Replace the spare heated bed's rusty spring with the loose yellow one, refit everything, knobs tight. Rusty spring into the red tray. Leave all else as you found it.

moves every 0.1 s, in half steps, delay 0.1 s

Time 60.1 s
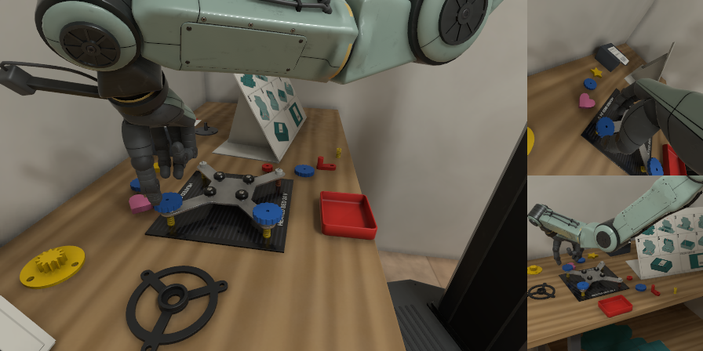C529 R466554346500600501501499600059t519517649i531595650m509595650r487548580e552495342

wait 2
R500506500t500503500i500496500m500497500
R500512500i500498500m500498500
R500518500t501510499i500495499m500495499r500500498
R500522500t500502500i500499500m500498500r500500501
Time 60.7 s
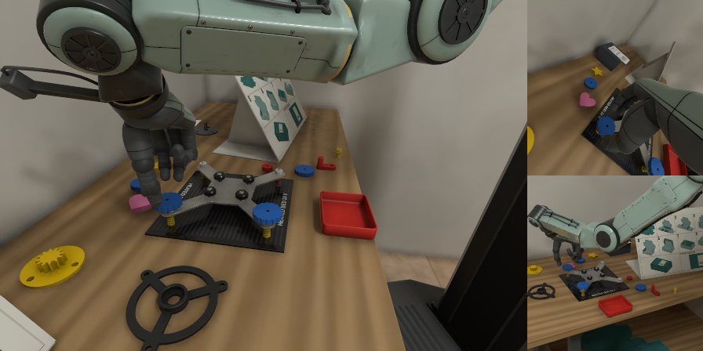C529 R466556346500600501501499600055t520519649i531592650m508593650r487548580e552495342

R500524500t500505500i500496500m500497500r500500499
R500522500t499497500i500501500m500501500r500500501
R500518500
R500512500t500497500m500501500
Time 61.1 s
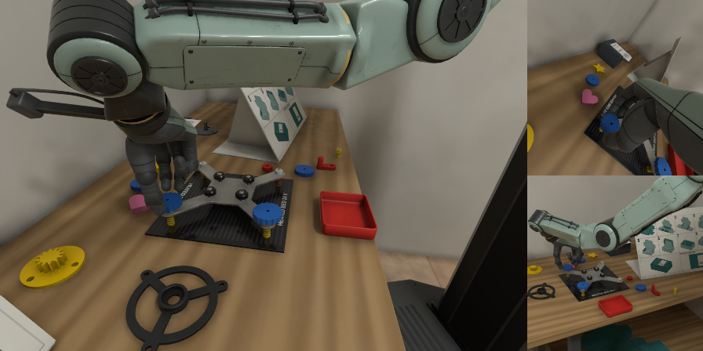C529 R466561346500600501501499600047t520524648i531589650m508590650r487548579e551494342

hold
hold
hold
Rt500503500i500497500m500497500
Rt500505500i500495500m500495500
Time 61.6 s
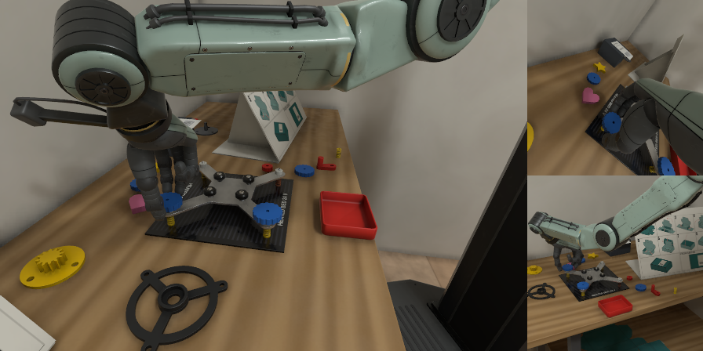C529 R466562346500600500501500600051t520521648i531591650m509591650r487548580e551494342

R500500500500496500500
R500500500500488500500t500504500i500496500m500495500
R500500500500466500500t500501500i500501500m499500500
R502500501500446500500t500507499i500498500m500497499r500500498
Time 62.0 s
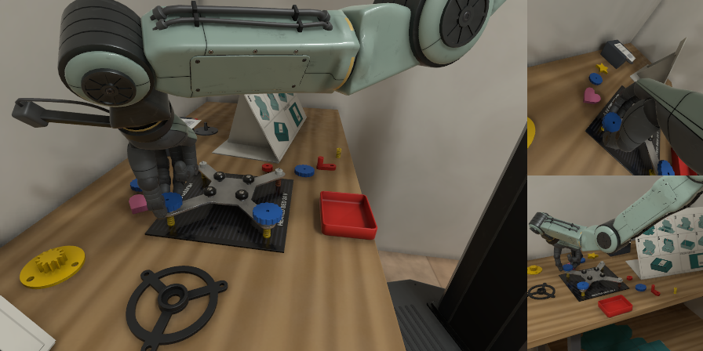C529 R466562346500600500493500600042t520525649i531586650m508586650r487548580e552495343

R502500501499438502500t501515497i499494499m500494498r500500496
R499500502499432502500t501518496i499492498m500492497
R499500502500426500500r500500496
R499500502500426500500t500518496i499492498m500491497r500500497
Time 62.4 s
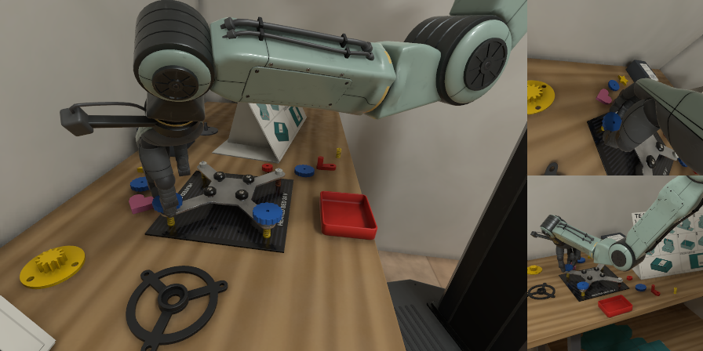C529 R466563346501600500446500584039t520527648i531585649m508585649r487548576e566507348

R499500502499428502500i499492499m500491498r500500497
R499500502499430502500r500501497
R499500502499434502500
R499500502499436502500r500501497
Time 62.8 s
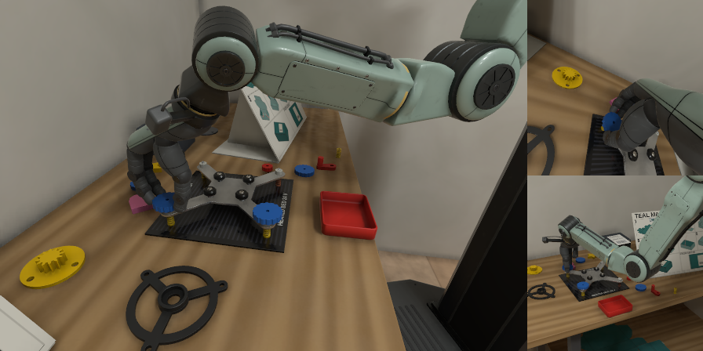C529 R466562346501600501413500550039t520527648i531585650m508585649r487549572e577515355

R499500502499438502500
R499500502497440500500r500501497
R499500502498442499500
R499500502498440499500
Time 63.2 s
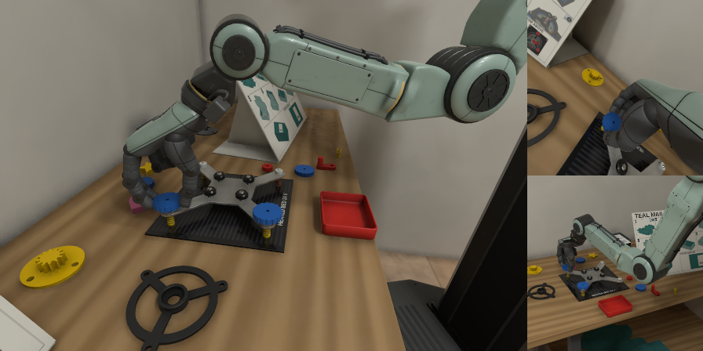C529 R467562346500600501400500499039t520527648i531585650m508585649r487550569e581517360

R499500502497440500500r500501499
R499500502497440500500
R497500500498438499500
R497500500498438499500
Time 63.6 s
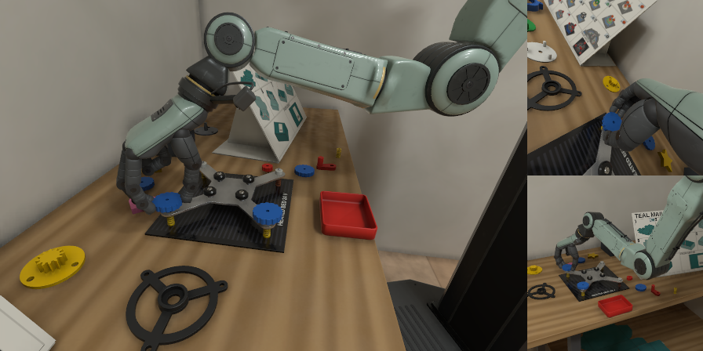C529 R467562346500600500411500455039t520527648i531585650m508585649r487551567e578516365

R497500500498436499500
R497500500498432499500
R497500500498430499500
R497500500498432499500
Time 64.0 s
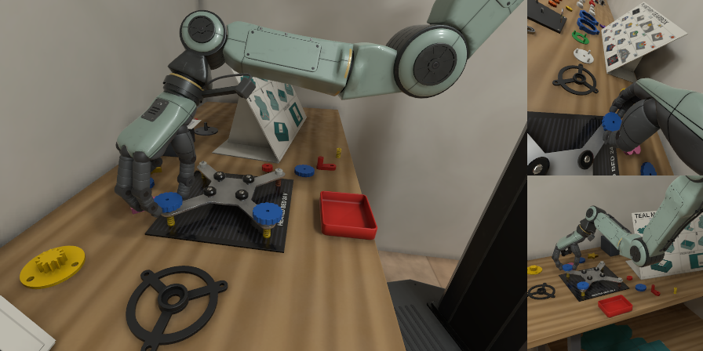C529 R467562346500600501438500421039t520527648i531585650m508585649r487551567e567510368

R497500500498434499500
R498500499500436497500
R498498499500456497500t499518496
R498498499498482499500
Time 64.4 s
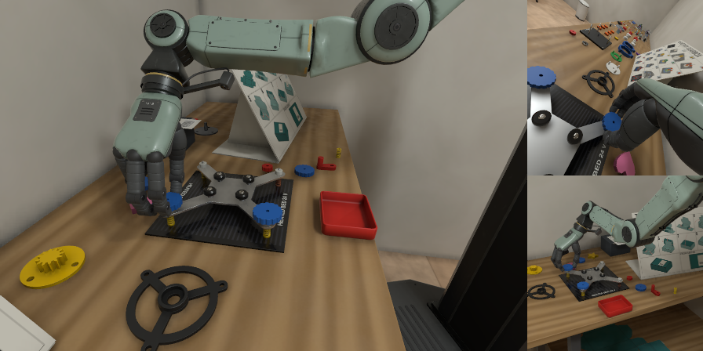C529 R466562346500600500488500401039t520527648i531585650m508585649r487551567e552498371

R500498500500496500500
hold
R498500499t499516497i499493499m500492498
Rt500507499i500497499m500497499
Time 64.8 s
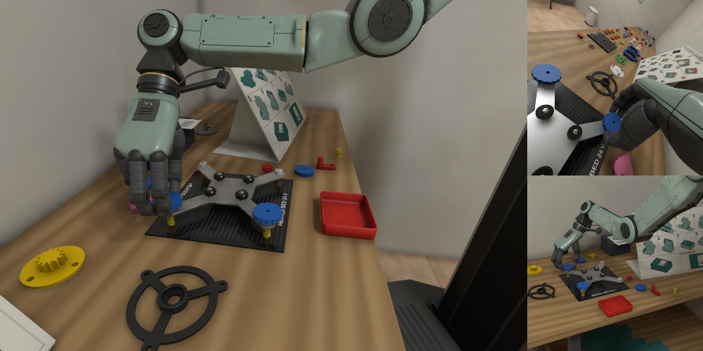C529 R467562346500600500492500400039t520527648i531585650m508585650r487551567e549496371

Rt501500500i500501500m500501500
hold
R498498499t500499500i500501500m500501500
R500494500500516500500i500501500m500501500
R500486500500538500500t499499500i500502500m500502500
R503482500500552500500t500496500i500504500m500504500
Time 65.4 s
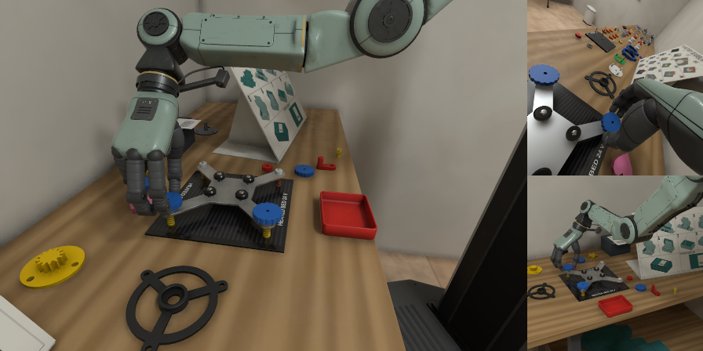C529 R466562346500600500487500401043t520524649i531587650m508587650r487551567e550497371

R503484500504556501500t500497500r500500501
R504488498512560501500r500498506
R504488498516562502500i500501500m500501500
R507490497522562501500r500499506
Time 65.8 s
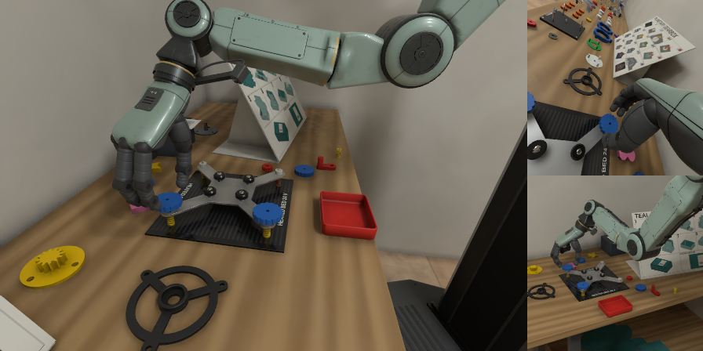C529 R467558346500600504447504415050t520521649i531590650m508590650r487551569e563507368

R507494497527562500500r500499506
R507496497530564502500t499500500r500499506
R506496499530562502500
R506496499532560500500
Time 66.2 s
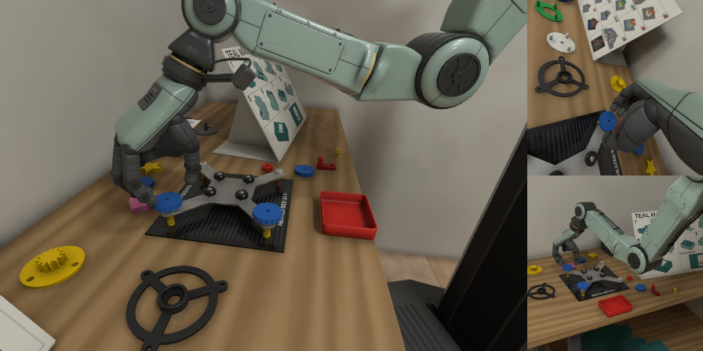C529 R468556346506598521414516451050t520521649i531591650m508591650r487549578e572513361

R504496498530560499500
R503496500527556500500
R503502500520536499500
R501508498
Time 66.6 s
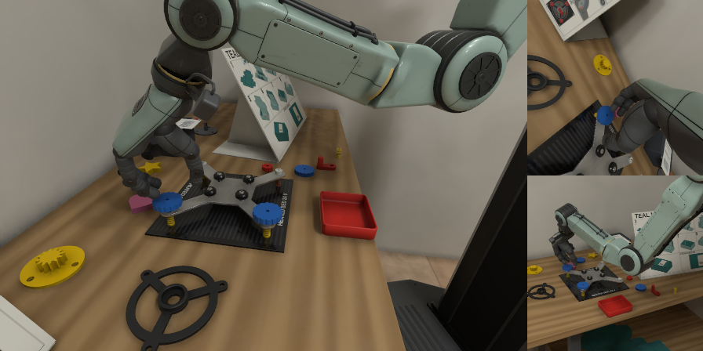C529 R470555347518592536402520498050t519521649i531591650m508591650r487548579e570511353

R502510501
R502508501501500498500
R502508494i500501500
R503508485
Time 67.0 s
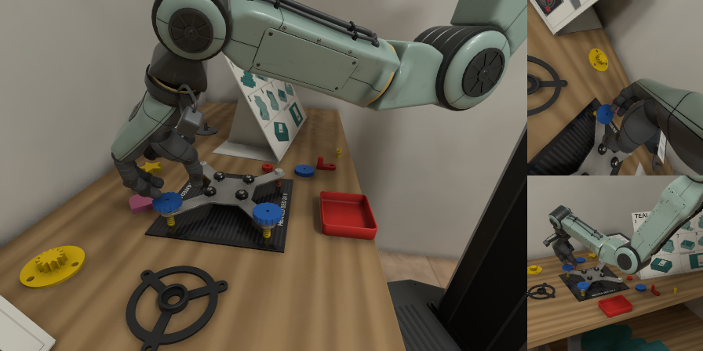C529 R470556347520590538402520504050t519521649i531590650m508591650r487548579e569510351

R508506481
R513506482i501502501
R519506487i501503501
R523506492
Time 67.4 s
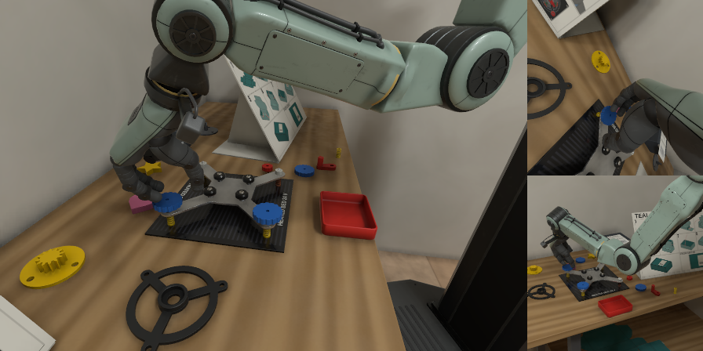C529 R471556344520590538402520505050t519521649i530590649m508591650r487548579e570510350

R524508497
R522508503
R519508511i501501500
R517508517i501500500
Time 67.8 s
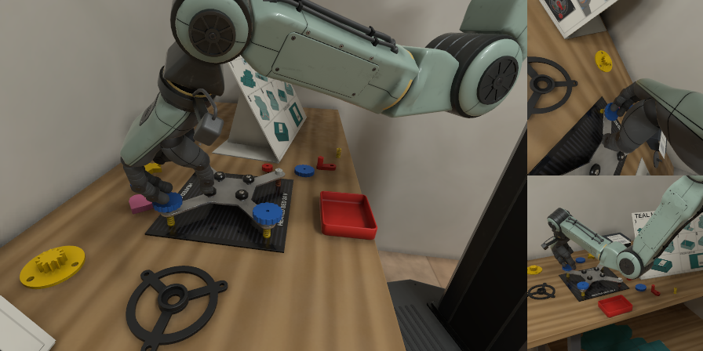C529 R475556343520590538402519505051t519521649i530593650m508591650r487548579e574512351

R514508522i501500500
R508508523
R506508516
hold
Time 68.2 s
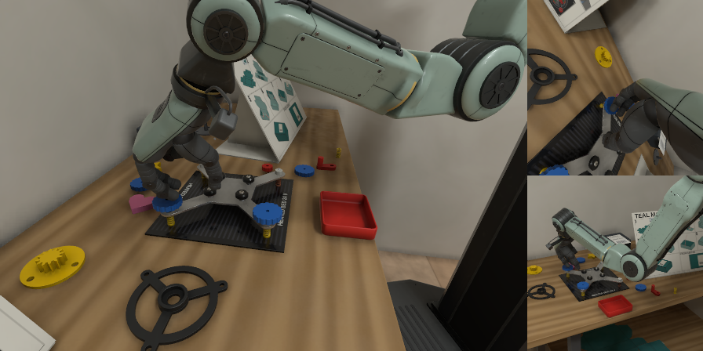C529 R478556347520590538402520504050t519521649i531591650m508591650r487548579e576514352

R502508504i500502501
hold
hold
R499508512
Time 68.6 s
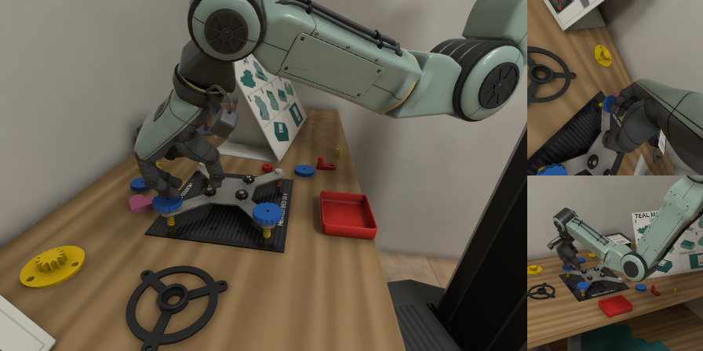C529 R478556347520590538402520504050t519521649i531590650m508591650r487548579e576514353

R494508518i500503500
R489508519
R484508516i500505500
R480506511
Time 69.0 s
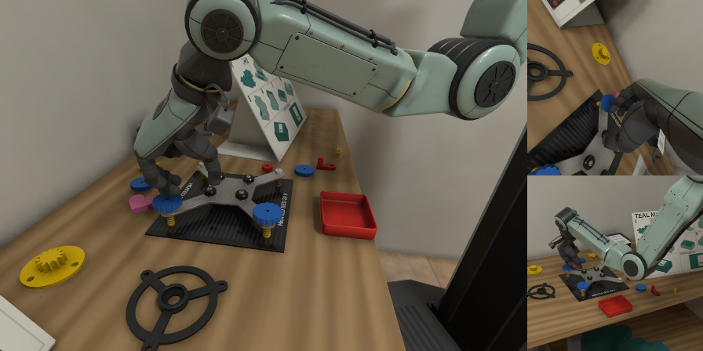C529 R476556350520590538402520504049t519521649i531588650m508591650r487548579e575514353

R479506505i501507501
R480504498i501508501
R480504491i501509501
R484506484i502509501
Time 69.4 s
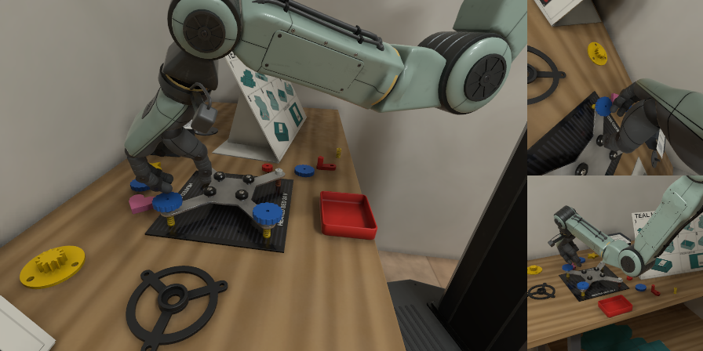C529 R472556351521590538402521505049t519521649i530588649m508591650r487548579e571511353

R489506480
R495506479i502508501
R499506480i502508501
R507506480
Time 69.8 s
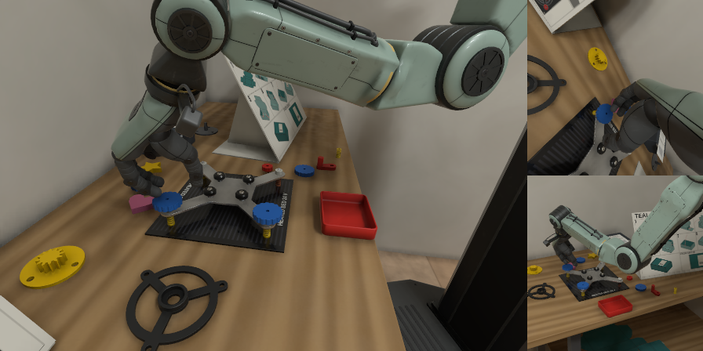C529 R470556347521590538402520505050t519521649i530590650m508591650r487548579e569510351

R511508481i502508501
R516508484
R520508489
R522508493
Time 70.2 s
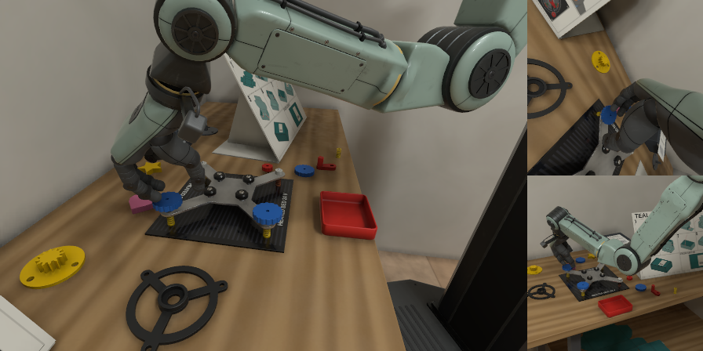C529 R472556344520590538402520505052t519521649i530593650m508591650r487548579e570510350

R523510499
R523510506i502501500
R520510514i502498500
R517512522i501495500
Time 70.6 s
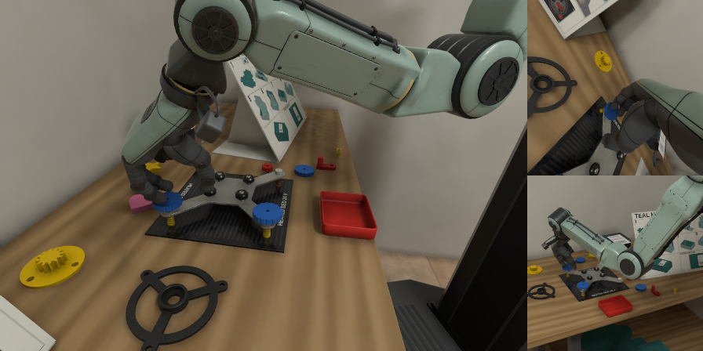C529 R476555343519590538402519504055t519521649i532599651m508591650r487548579e574513351

R511512525i500494500
R505512528i499496500
R496510527i499499500
R491508523i499501500
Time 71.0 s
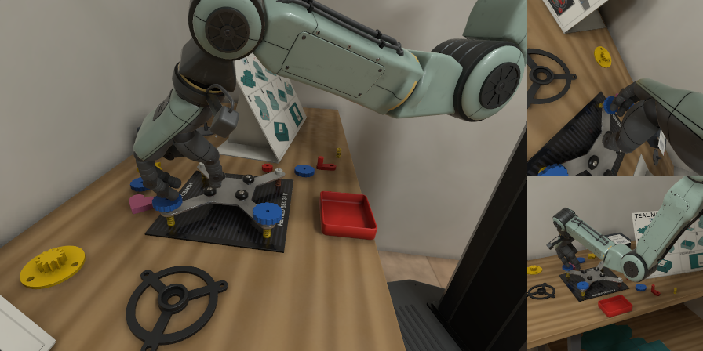C529 R478556347519591538402519504050t519521649i532590650m508591650r487548579e576514353

R487508518i499503501
R483506510i499504501
R481506506i499505501
R480506501i500507501
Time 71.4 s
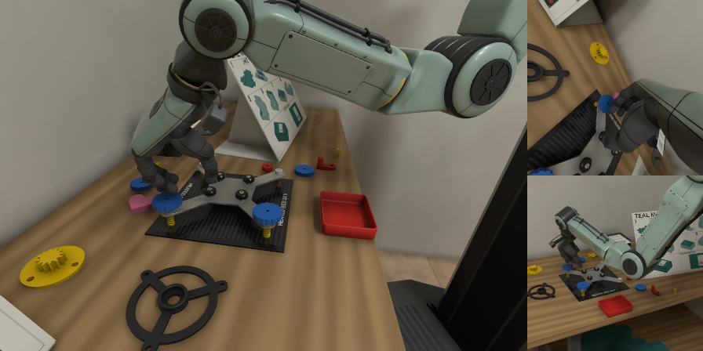C529 R475556351520590538402520504049t519521649i530587650m508591650r487548579e574513354

R479506495
R482506487i501508501
R487506484i502509501
R492506480i502509501
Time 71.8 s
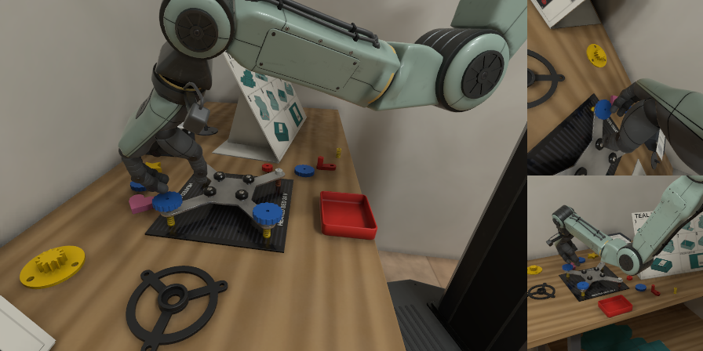C529 R471556350521590538402520505049t519521649i529588650m508591650r487548579e570511352

R498506479i502509500
R505506479
R509506480i503509500
R514506483
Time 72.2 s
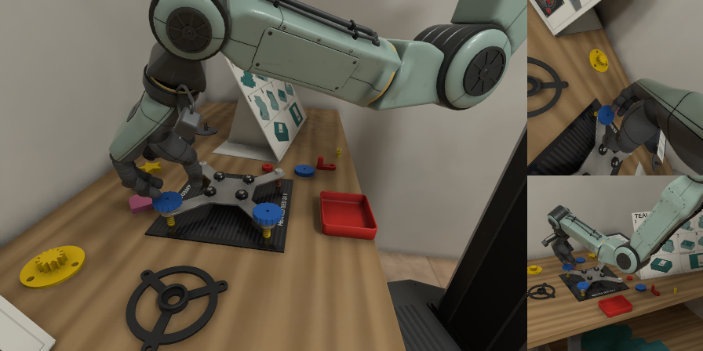C529 R470556346520590538402520505051t519521649i530591650m508591650r487548579e569510351

R518506488i503506501
R520508492
R522508496i502503501
R522510503i502501501
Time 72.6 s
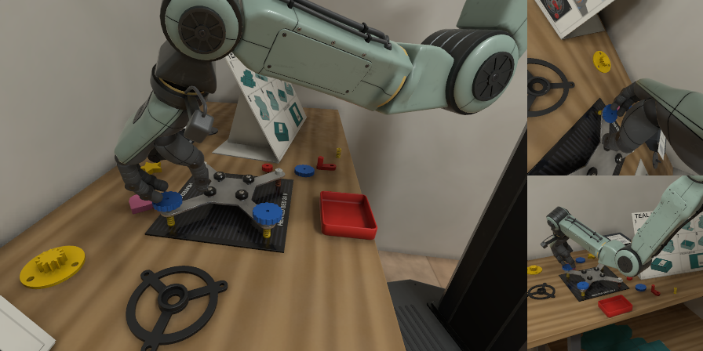C529 R473555343520590538402519505053t519521649i531596650m508591650r487548579e572511350

R522510511i502499500
R519512518i501496500
R514512525i499495500
R506510526i498497500
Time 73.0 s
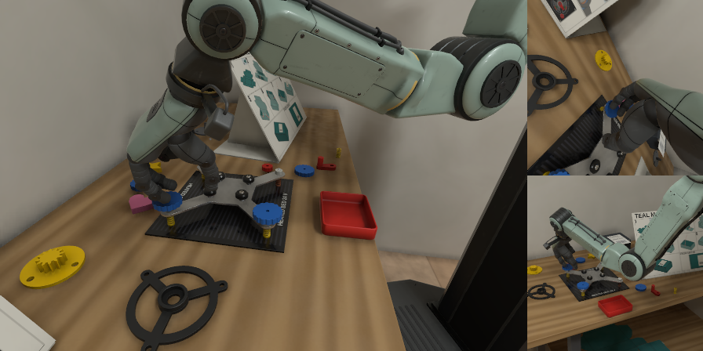C529 R477555344519591538402519504053t519521649i533595650m508591650r487548579e576513352

R499510526i499499500
R493508524i499501500
R488506521
R484506513i499504501
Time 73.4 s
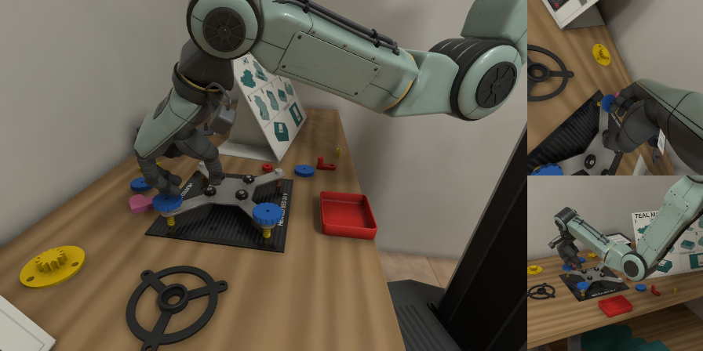C529 R477556349520590538402520504049t519521649i531588650m508591650r487548579e576514353

R480506508i500505501
R479506502i500507501
R478504497i501508501
R483504490i501509501
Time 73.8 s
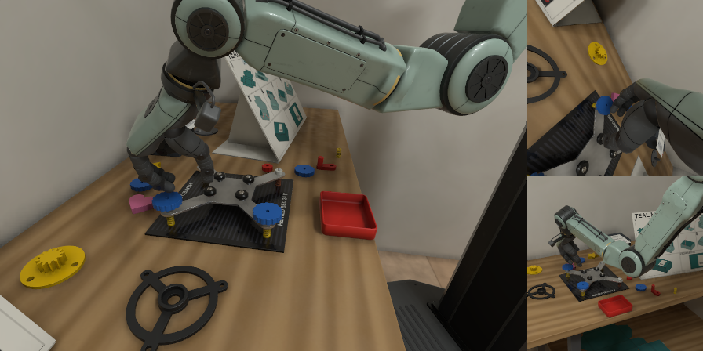C529 R473556351521590538402521505049t519521649i530587650m508591650r487548579e572512353

R484506484i502509501
R491506481i502508501
R497506480i502508501
R502506480i502508501
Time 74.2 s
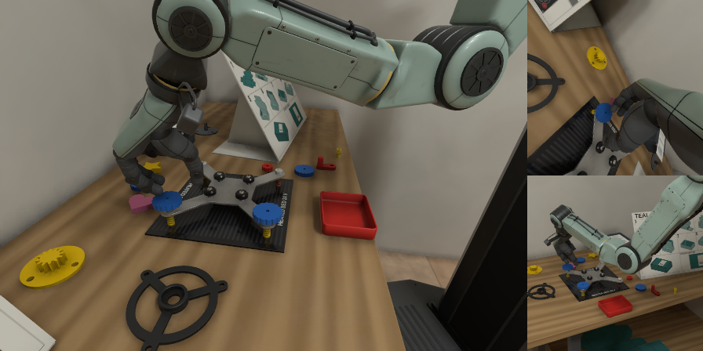C529 R470556348521590538402520505050t519521649i530590650m508591650r487548579e569510352

R506508477
R511508481
R518508486i503507500
R521508491
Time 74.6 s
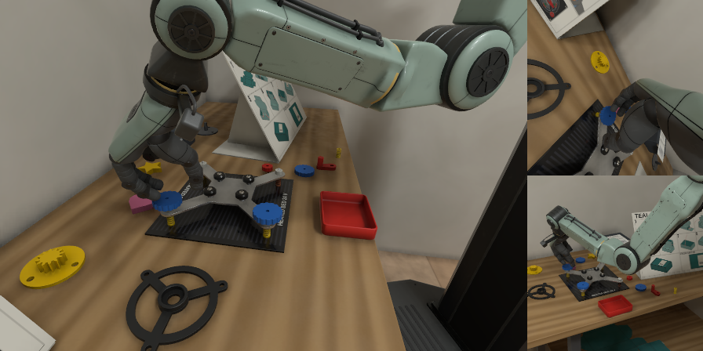C529 R471556344520590538402520505051t519521649i530591650m508591650r487548579e570510350

R522508496
R522510503
R521508508i501501500
R516500509i501499501
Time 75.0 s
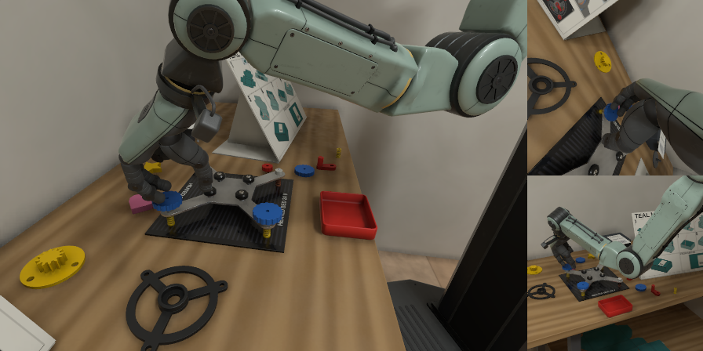C529 R475555343519590538402519504053t519521649i532597650m508591650r487548579e573512350

R507492507500502497500i500497501
R497492505498520503500i499495500
R488496504497542510500i498495499
R485500504496558517500
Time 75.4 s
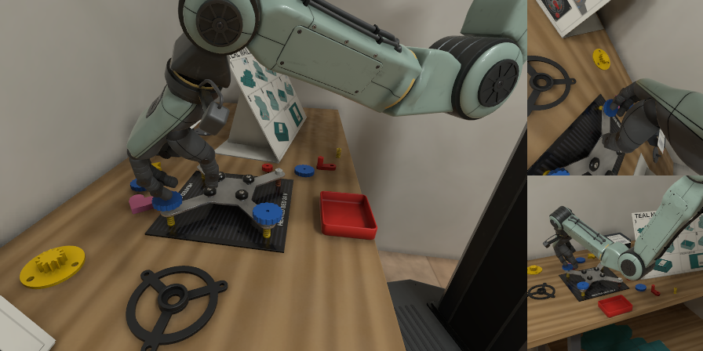C529 R477554344521591536402518510053t519521649i532595651m508591650r487548579e574513351

R484502506495566521500
R484502506495570521500
R484502506495572521500
R484502506494572523500
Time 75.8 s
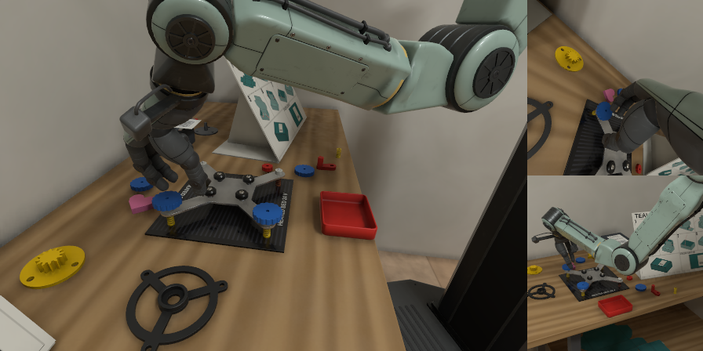C529 R473555345522595521417507555051t519521649i531592650m508591650r487548579e569509348

R485502504494570523500
R485502504495570521500
R485502504495570521500
R487502505495566521500
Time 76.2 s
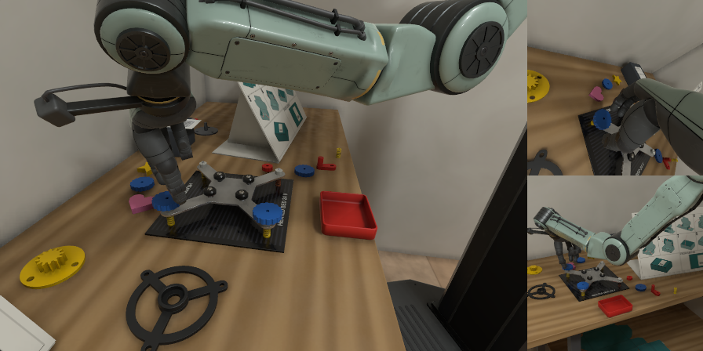C529 R469555345513599507457500590051t519521649i531592650m508591650r487548579e560502344

R488502504496560519500
R492502501498542513500
R496500502498520506500
hold
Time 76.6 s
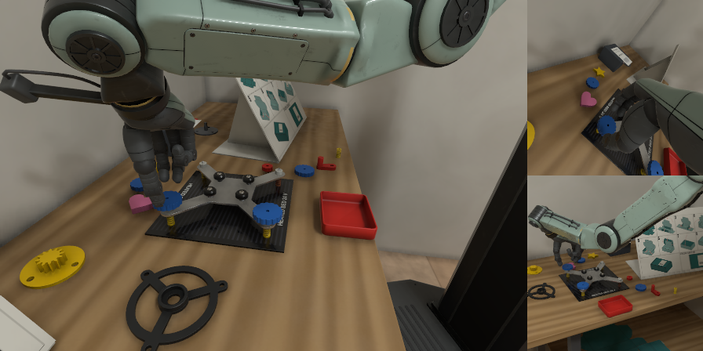C529 R466556346501600501499499600051t519521649i531592650m508591650r487548579e552495342

hold
hold
R501510498
R501518498
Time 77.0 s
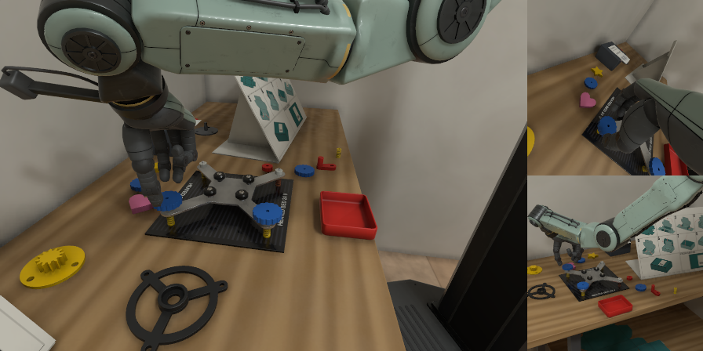C529 R466556346500600500501500600051t519521649i531592650m508591650r487548579e551495343

R502526501
R502528501
R500518500
hold
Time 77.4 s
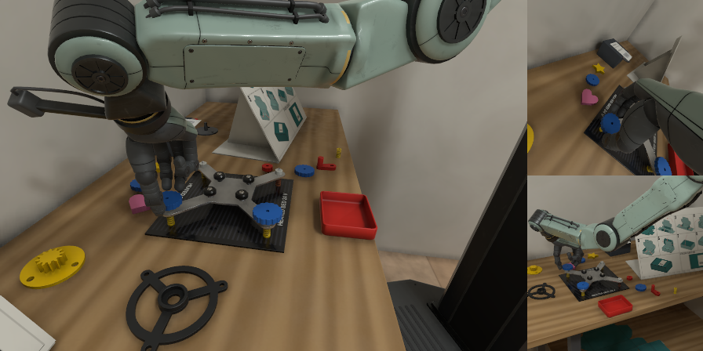C529 R466561346500600500501500600051t519521649i531592650m508591650r487548579e551494342

hold
hold
Rt500503500i500497500m500497500
R500500500500498500500t500504500i500495500m500495500
R500500500500494500500t500504500
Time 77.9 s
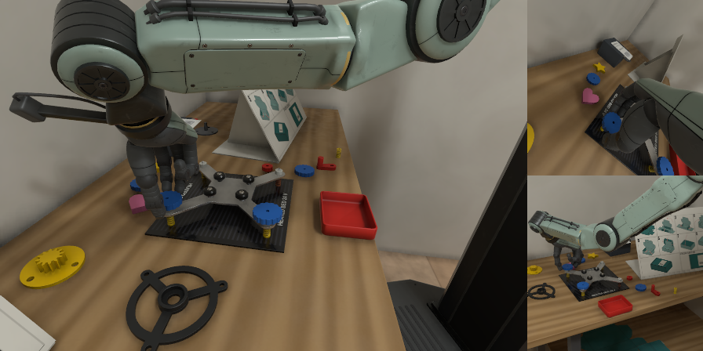C529 R466562346500600500501500600048t519522649i531590650m508589650r487548579e551494342

R500500500500488500500t500504500i500496500m500496500
R500500500500468500500t500499500i500501500m500499500
R500500500500446500500t501506499i500498500m500497499r500500499
R502500501500436500500t501514497i499495499m500494498r500500496
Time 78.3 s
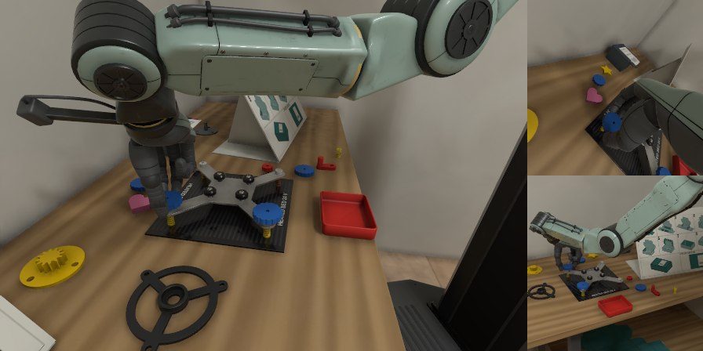C529 R466562346501600500483500598043t519524649i531587650m508586650r487548579e555498344

R502500501499432502500t501519496i499492498m500491497
R500500500499426502500r500500496
R499500502499426502500t500518496i499492498m500490497r500500497
R499500502499430502500i499492499r500500497
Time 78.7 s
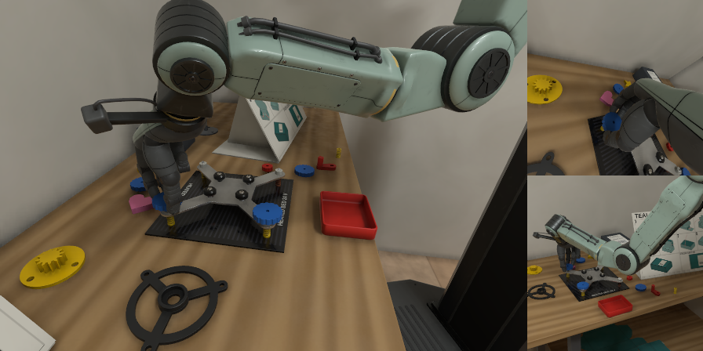C529 R466562346501600500434501575039t520527648i531585649m508585649r487548575e570510350

R500500500499432502500t501518496r500501497
R500500500499434502500r500501497
R499500502499436502500
R499500502499438502500r500501497
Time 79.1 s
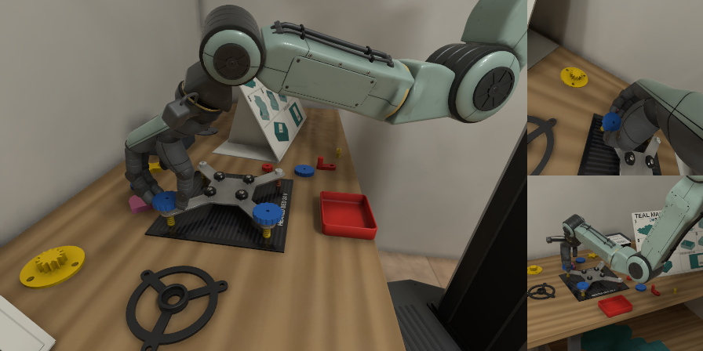C529 R466562346500600500406500533039t520527648i530585650m508585649r487549571e579516357

R499500502500440500500
R500500500498440499500
R500500500497440500500t500518496r500501498
R499500502497440500500
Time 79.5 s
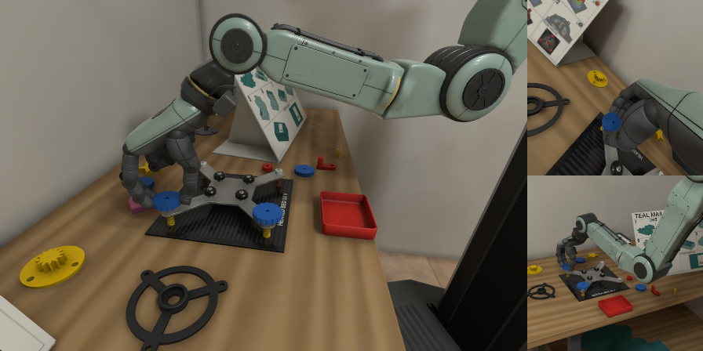C529 R466562346500600501401500487039t520527648i531585650m508585649r487550569e581517361

R499500502498440499500
R498500499498438499500
R498500499498436499500
R499500502498434499500
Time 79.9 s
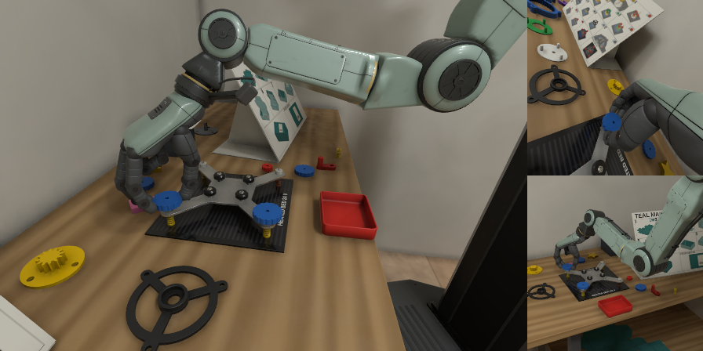C529 R466562346500600500414500449039t520526648i531584650m508585649r487551567e575514366

R499500502498432499500
R498500499498430499500
R500500500500428497500
R500498500500430497500
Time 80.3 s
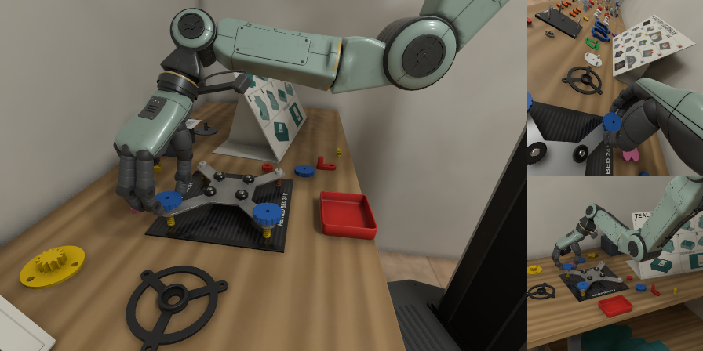C529 R466562346499600500457500410039t520527648i531585650m508585649r487551567e563507369

R498496499498446499500
R498494499498464499500
R500494500501482498500
R500496500501494498500
